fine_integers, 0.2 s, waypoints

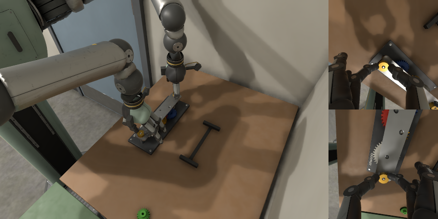R 451 165 926, 0 1 -100, 95 30 0, 16, tips 0 -17 143, 23 78 145, 0 17 145, -23 78 145. L 455 393 926, -1 1 -100, 61 -79 -1, 19, tips 0 20 144, 23 -86 141, 0 -17 146, -23 -83 142. Base. Camera 783 -139 1527, -39 53 -75, 83 55 -5
45118,16501,92587,-18476,-25299,-190,1641,0,-1743,14342,2303,7812,14469,0,1668,14526,-2303,7809,14463,45508,39252,92603,-29605,-10053,24,1869,0,1961,14395,2303,-8586,14150,0,-1678,14575,-2303,-8345,14244,0,0,0

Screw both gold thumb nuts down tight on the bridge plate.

45418,15804,92693,-18614,-25326,-85,157,0,1209,12692,2303,7775,14485,0,-2622,11701,-2303,7807,14450,45541,39288,92686,-29970,-8933,41,379,0,-963,12784,2303,-8249,14354,0,2704,11596,-2303,-7913,14466,9,5,-1
